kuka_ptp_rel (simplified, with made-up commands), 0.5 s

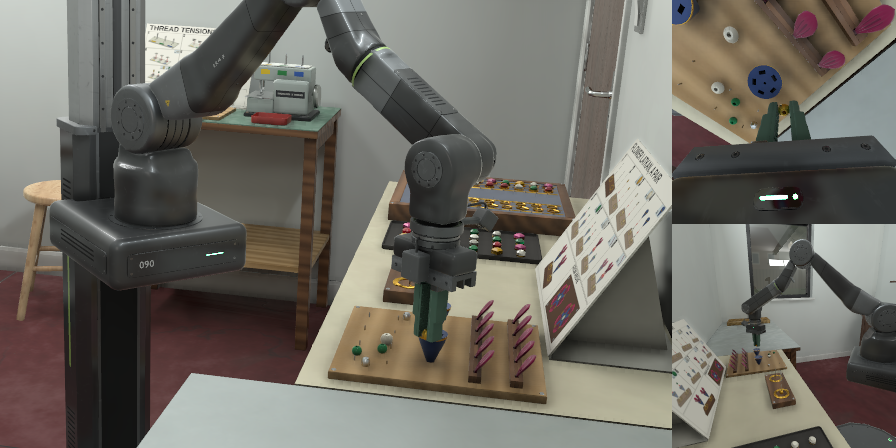R joints -14 59 61 0 59 -80, 688 93 62, 1 0 -100, 100 7 1, 14. Torso joints 462. Base. Camera 1569 -739 538, -77 58 -27, 59 81 6

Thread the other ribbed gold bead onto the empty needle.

PTP_REL {A1 -9.90, A2 -12.03, A3 16.03, A4 0.17, A5 -4.06, A6 28.05}
GRIP(0.5)
